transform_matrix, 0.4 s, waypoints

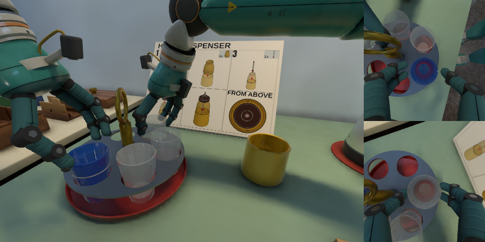R 546 48 84, 24 33 -91, 80 -60 -1, 60, tips 0 -40 145, 12 38 147, -12 37 147. L 419 141 111, -5 -41 -91, -99 12 1, 67, tips 0 42 146, 12 -41 147, -12 -41 147. Base. Head -2 24. Camera 196 -3 245, 91 -3 -41, -3 -100 0
right matrix: 0.554 0.798 0.237 0.546 0.726 -0.602 0.331 0.048 0.407 -0.011 -0.913 0.084; gripper: 0.060; thumb: 0.000 -0.040 0.145; index: 0.012 0.038 0.147; middle: -0.012 0.037 0.147
left matrix: -0.107 -0.993 -0.055 0.419 -0.905 0.120 -0.408 0.141 0.411 0.006 -0.912 0.111; gripper: 0.067; thumb: 0.000 0.042 0.146; index: 0.012 -0.041 0.147; middle: -0.012 -0.041 0.147
base: 0.000 0.000 0.000
head: -0.034 0.419

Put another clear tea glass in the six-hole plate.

right gripper: 0.067; thumb: 0.000 -0.042 0.145; index: 0.012 0.042 0.146; middle: -0.012 0.042 0.147
left matrix: -0.108 -0.993 -0.054 0.419 -0.905 0.120 -0.408 0.141 0.411 0.005 -0.912 0.111; thumb: 0.000 0.043 0.146; index: 0.012 -0.042 0.147
